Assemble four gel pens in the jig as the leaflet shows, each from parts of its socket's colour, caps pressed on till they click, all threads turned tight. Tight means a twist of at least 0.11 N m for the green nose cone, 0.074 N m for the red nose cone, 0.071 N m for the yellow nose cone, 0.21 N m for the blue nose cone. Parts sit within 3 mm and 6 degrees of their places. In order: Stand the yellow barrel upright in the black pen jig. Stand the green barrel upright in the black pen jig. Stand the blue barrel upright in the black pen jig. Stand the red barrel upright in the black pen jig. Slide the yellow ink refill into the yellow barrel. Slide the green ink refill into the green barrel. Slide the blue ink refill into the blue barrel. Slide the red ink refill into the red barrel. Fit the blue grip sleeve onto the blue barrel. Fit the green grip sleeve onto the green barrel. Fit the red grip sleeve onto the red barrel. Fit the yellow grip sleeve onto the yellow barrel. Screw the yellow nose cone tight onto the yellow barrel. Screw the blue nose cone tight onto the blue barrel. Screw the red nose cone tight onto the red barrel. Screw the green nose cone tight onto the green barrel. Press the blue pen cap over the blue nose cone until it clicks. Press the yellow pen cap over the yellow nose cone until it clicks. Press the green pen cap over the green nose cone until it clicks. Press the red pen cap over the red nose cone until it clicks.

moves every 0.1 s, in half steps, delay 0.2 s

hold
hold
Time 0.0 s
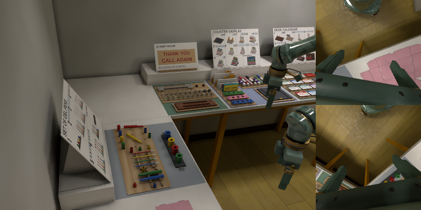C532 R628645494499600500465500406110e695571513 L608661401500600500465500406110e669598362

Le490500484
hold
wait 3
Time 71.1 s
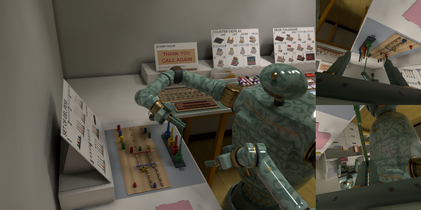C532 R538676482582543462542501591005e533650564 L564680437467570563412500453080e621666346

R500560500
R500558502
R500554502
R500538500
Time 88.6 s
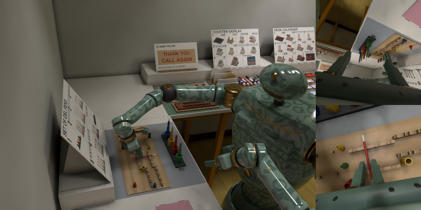C532 R491721486541591510526499403016e521658529 L564680437467570563412500453080e621666346

R471490492
R486506498
hold
hold
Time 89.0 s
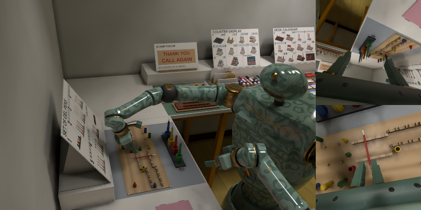C532 R483713484541591510526499403016e520653518 L564680437467570563412500453080e621666346

hold
R502516500502500502500
R502536500
R502548500
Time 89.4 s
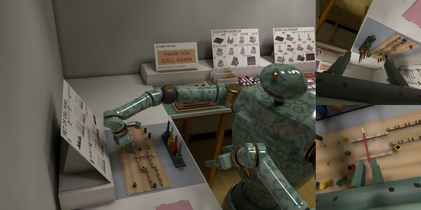C532 R482714484541591511526500403016e520654517 L564680437467570563412500453080e621666346

R502548500
R502536500
R500522500
hold
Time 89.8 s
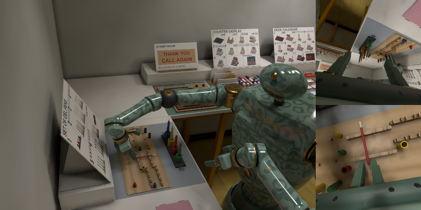C532 R483723484541591511526500403016e520659516 L564680437467570563412500453080e621666346

hold
hold
R502498500500500500485
hold
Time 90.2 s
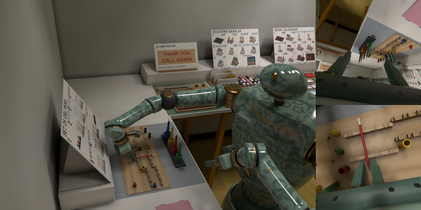C532 R482725484540591511526500403016e520661515 L564680437467570563412500453080e621666346

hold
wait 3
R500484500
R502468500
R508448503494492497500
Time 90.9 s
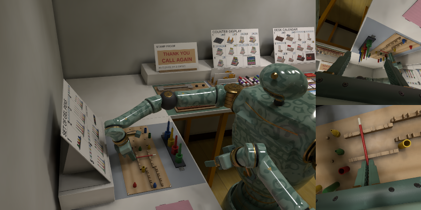C532 R483725484540591511526500403005e520661515 L564680437467570563412500453080e621666346

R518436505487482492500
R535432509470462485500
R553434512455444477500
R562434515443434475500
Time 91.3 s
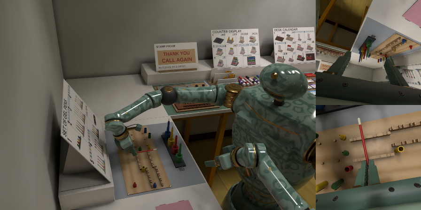C532 R484716484541590510532496405005e520655520 L564680437467570563412500453080e621666346

R566434516437432474500
R566434516433432478500
R566434516430434481500
R566434516427438485500
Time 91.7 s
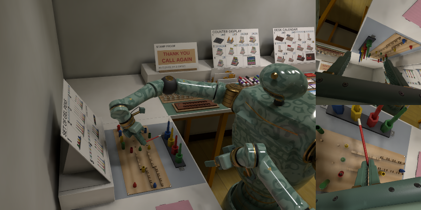C532 R496702487554584498565457437005e521649535 L564680437467570563412500453080e621666346

R566434516425440487500
R564434516420442492500
R565432514418444494500
R564432516417448498500
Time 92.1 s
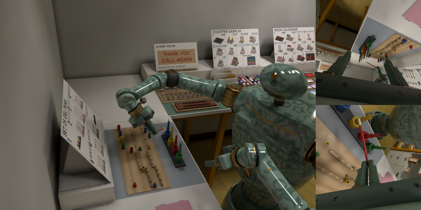C532 R509689490566573484574433499005e526647549 L564680437467570563412500453080e621666346

R564432516415452499500
R564432516413456503500
R560436515412460505500
R551456514424470507500
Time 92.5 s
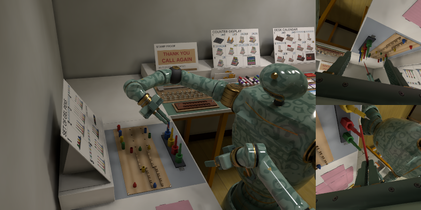C532 R523675494576559472561451562005e531648561 L564680437467570563412500453080e621666346

R539482512443478506500
R523508506467488501500
R508524501488496500500
R502522500
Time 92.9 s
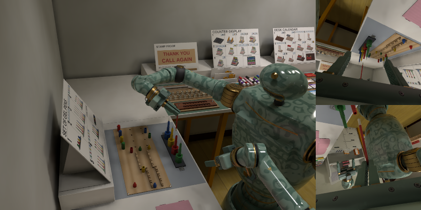C532 R533666497581545462544495590005e537651570 L564680437467570563412500453080e621666346

hold
hold
hold
R498504500
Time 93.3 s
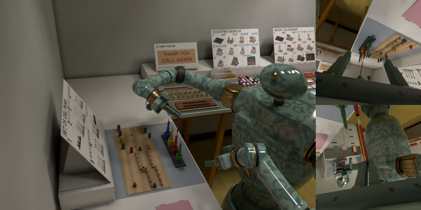C532 R534670497582543462542500591005e538653571 L564680437467570563412500453080e621666346

R498510500500500502500
R500512500
R502512500
R502508500
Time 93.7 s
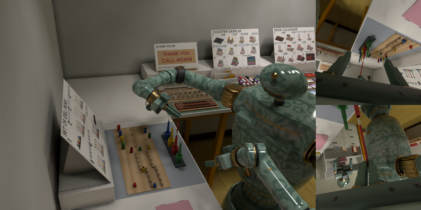C532 R534671497582543462542501591005e538653571 L564680437467570563412500453080e621666346

R500506500
hold
hold
hold
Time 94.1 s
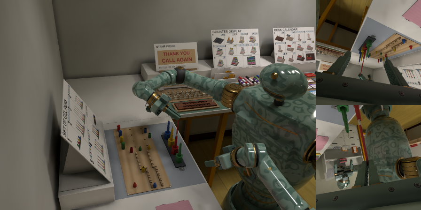C532 R534673497581544462542501591005e538653571 L564680437467570563412500453080e621666346

R502508500
R502522500
R502540502
R500552502
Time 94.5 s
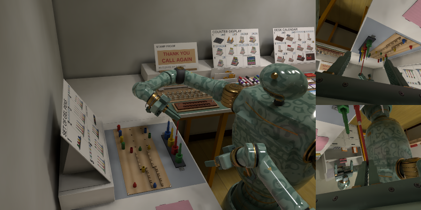C532 R534674497581544462542501591005e538654571 L564680437467570563412500453080e621666346

R500558500
R500560500e498506498
R502558500502500502500
R502552500
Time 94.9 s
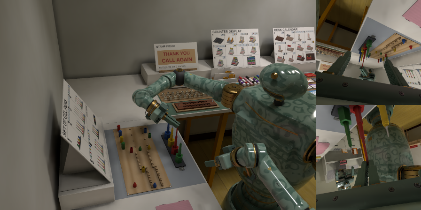C532 R534686497582543462542501591005e538656571 L564680437467570563412500453080e621666346

R502538500
R500522500
R500510500
hold
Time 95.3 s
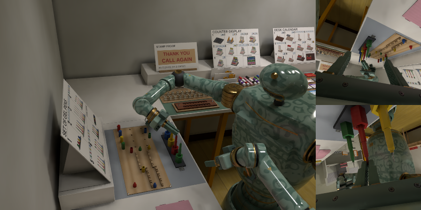C532 R534695497581544462542501591005e538658570 L564680437467570563412500453080e621666346

hold
hold
R500498502500500500510
hold
hold
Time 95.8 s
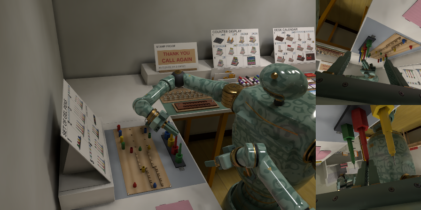C532 R534696497581544462542501591005e537658570 L564680437467570563412500453080e621666346

hold
hold
hold
R502492500
R502478500
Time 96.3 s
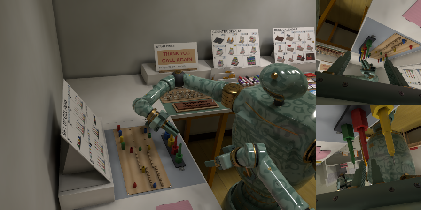C532 R534696497581544462542501591015e537658570 L564680437467570563412500453080e621666346

R500462502502502500500
R497448504506504501500
R488458514519508505510
R473486532539516510500
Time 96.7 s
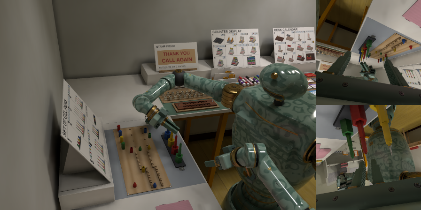C532 R534691497581545462543500590015e538657571 L564680437467570563412500453080e621666346

R459514546554528514500
R451532557564538518500
R444542562566546520500
R442544566565552524500
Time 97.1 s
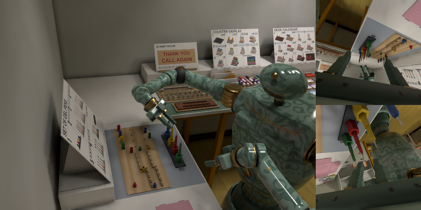C532 R527689504571562466557478579025e540654573 L564680437467570563412500453080e621666346

R440544566561554527500
R440542566556558529500
R440542566552562530500
R440540566548564533500
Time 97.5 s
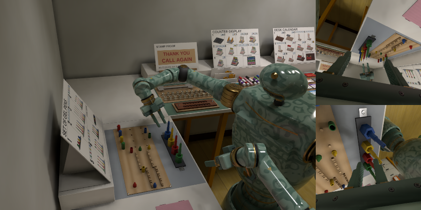C532 R514698518547585477585463537025e543653577 L564680437467570563412500453080e621666346

R440540566541566537500
R440538566536568540500
R447538557527558536500
R464542537517540525500
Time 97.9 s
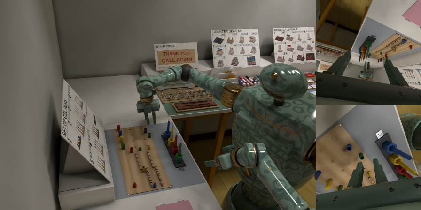C532 R502707531517598491597482483025e548654581 L564680437467570563412500453080e621666346

R481536519508522513500
hold
hold
hold
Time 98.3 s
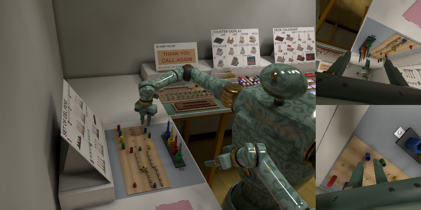C532 R495714538500600500590500457025e551655583 L564680437467570563412500453080e621666346

R502518502502500502500
R503536505
R504544503
R502540500
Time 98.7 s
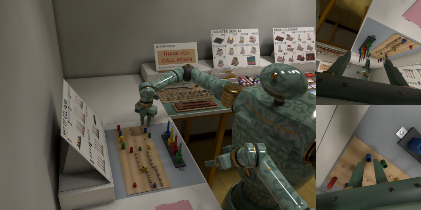C532 R495717538499600501590501457025e551655583 L564680437467570563412500453080e621666346

R500528500
R500516500
R500506500
hold
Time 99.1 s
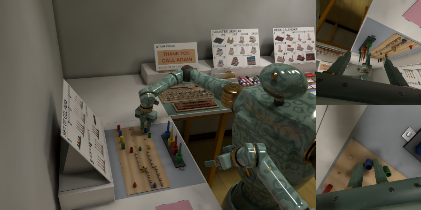C532 R495724538499600501590501457025e551656583 L564680437467570563412500453080e621666346

hold
R502498500500498500486
hold
hold
R500500500
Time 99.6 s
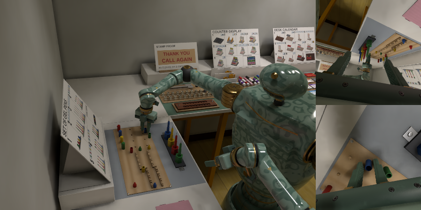C532 R495725538499600501591501458016e551656583 L564680437467570563412500453080e621666346

hold
R500500500500502500496
hold
hold
R502484500
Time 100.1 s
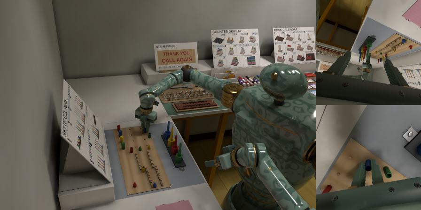C532 R495725538499600501591501458014e551656583 L564680437467570563412500453080e621666346

R504466501
R510444498500498500500
R522430491500496500500
R541422482500492500500
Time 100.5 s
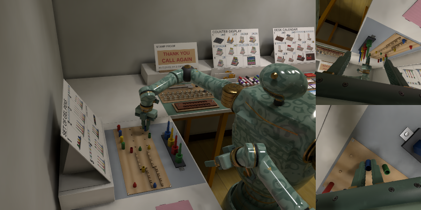C532 R495720538499600500591501458014e551656583 L564680437467570563412500453080e621666346

R560420475500490500500
R571418472500488498500
R575418471500488498500
R575418469500488498500
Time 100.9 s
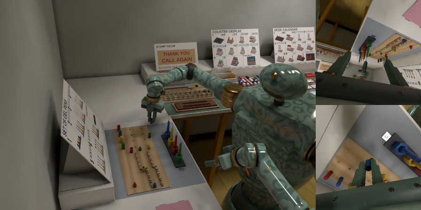C532 R505704534498600500593502463014e555654586 L564680437467570563412500453080e621666346

R575422469500488498500
R566444476501488496500
R551472481501492496500
R528502488
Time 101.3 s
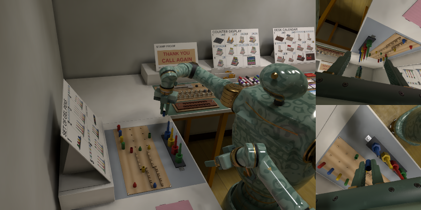C532 R520688528498600501596502471014e557653588 L564680437467570563412500453080e621666346

R511524494498498498500
R504522499
R502508500
hold
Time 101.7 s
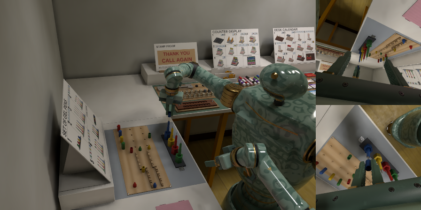C532 R525689526500600500597500474014e558653588 L564680437467570563412500453080e621666346

hold
R500504502
R500508502502500502500
R500516502
R500524500
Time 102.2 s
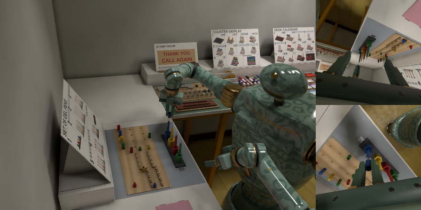C532 R525690526500600500597500474014e558653588 L564680437467570563412500453080e621666346

R500526500
R500524500
R502518500
R502512502
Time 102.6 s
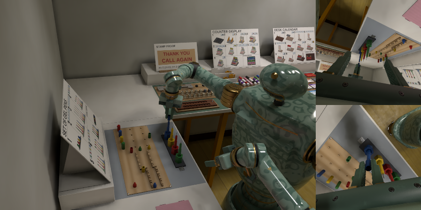C532 R525694527499600501597501474014e559653589 L564680437467570563412500453080e621666346

R500508502
R500506500
hold
hold
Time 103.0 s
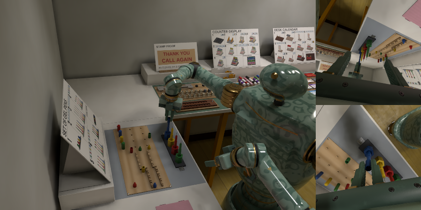C532 R525698527499600501597501474014e560653589 L564680437467570563412500453080e621666346

hold
R500508500
R500518500
R502528502
R502532502
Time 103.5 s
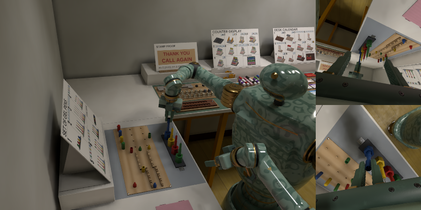C532 R525699527499600501597502474014e560653589 L564680437467570563412500453080e621666346

R500524500
R500514500
hold
hold
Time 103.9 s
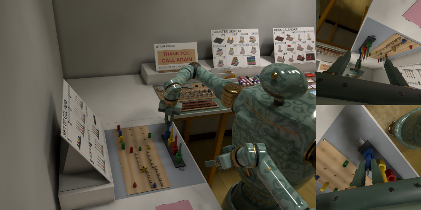C532 R525705527499600501597501474014e560654589 L564680437467570563412500453080e621666346

hold
R500502500500500500510
hold
hold
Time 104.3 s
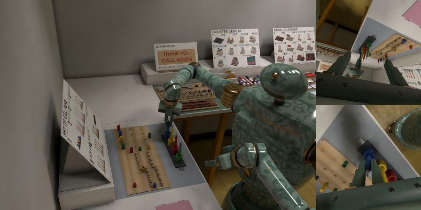C532 R525705527499600501597501474014e561654589 L564680437467570563412500453080e621666346

R502498500
R502496500
R502484500
R500468500
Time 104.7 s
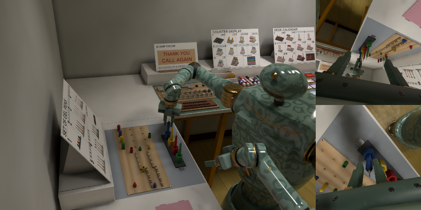C532 R525705527499600501597501474024e561654589 L564680437467570563412500453080e621666346

R500446500
R500434500
R492440499500498500500
R478454501500494500500
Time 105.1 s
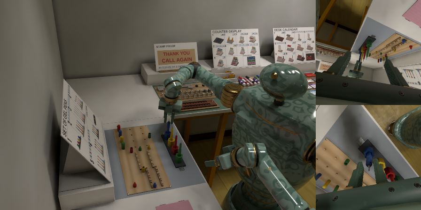C532 R525699527498600501597502474024e560653589 L564680437467570563412500453080e621666346

R455480501500490498500
R437504503500486498500
R423528503500484500500
R420544504500484500500
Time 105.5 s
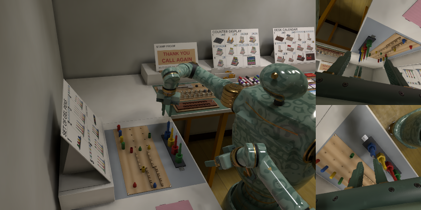C532 R520690527499600500597501478024e556652587 L564680437467570563412500453080e621666346

R433556504502486500500
R451564505502490502500
R473570502
R490570502500498502500
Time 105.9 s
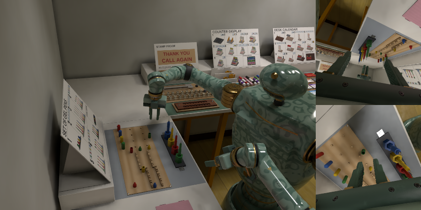C532 R504698527500600501599500489024e550654582 L564680437467570563412500453080e621666346

R498560500
R500542500
R502522500
hold
